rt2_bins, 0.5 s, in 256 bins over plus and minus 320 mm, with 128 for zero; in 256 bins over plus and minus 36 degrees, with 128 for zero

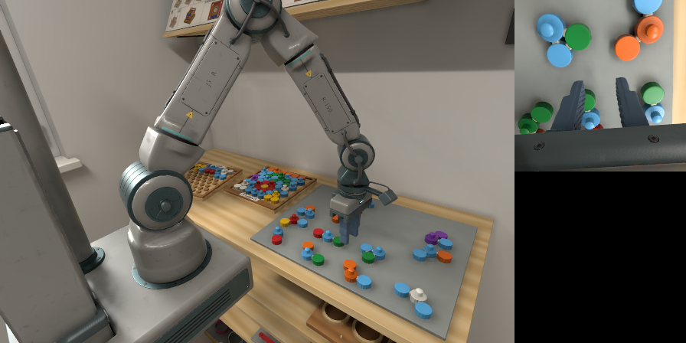R 419 -222 77, -1 0 -100, -100 8 1, 32. Base. Camera -123 -471 524, 63 66 -41, 69 -72 -9

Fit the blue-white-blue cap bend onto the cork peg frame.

0 118 77 126 128 129 86 182 128 128 128
